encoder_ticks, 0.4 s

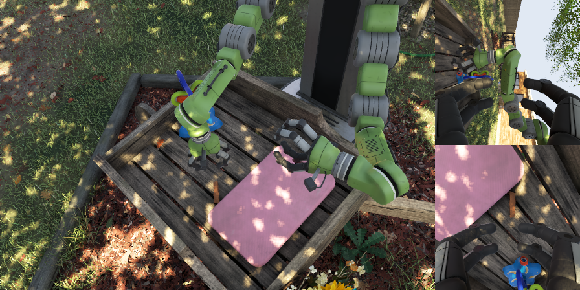R joints -21 49 14 30 45 -121 102, 620 28 532, -9 3 -100, 77 -63 -9, 32, tips 18 -24 131, 18 24 130, -18 24 130, -18 -24 130. L joints 34 33 1 80 154 -143 171, 558 242 774, 22 -97 -3, 1 -2 100, 46, tips 18 31 131, 18 -31 130, -18 -31 130, -18 31 130. Torso joints 368. Camera 968 573 1420, -36 -52 -78, -73 68 -11
1807,2610,2213,2385,2555,677,3207,32,18,-24,131,18,24,130,-18,24,130,-18,-24,130,2440,2424,2057,2956,3798,422,3995,46,18,31,131,18,-31,130,-18,-31,130,-18,31,130,368

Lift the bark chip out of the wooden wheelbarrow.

1807,2606,2219,2390,2562,665,3215,32,18,-24,131,18,23,131,-18,23,131,-18,-24,130,2439,2425,2061,2960,3798,425,4000,46,18,31,131,18,-31,130,-18,-31,130,-18,31,130,325
